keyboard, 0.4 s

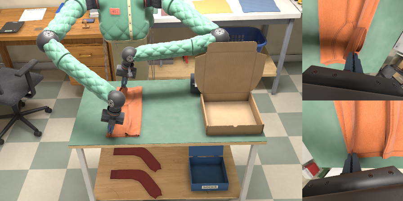R -256 1133 1185, -26 97 0, 97 26 0, 3. L -203 1076 1502, -25 97 0, -97 -25 0, 3. Base. Camera 1165, -2 62 78, 100 4 0

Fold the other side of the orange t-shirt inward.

R> a12 l5 L> a36 r7 l7 x2
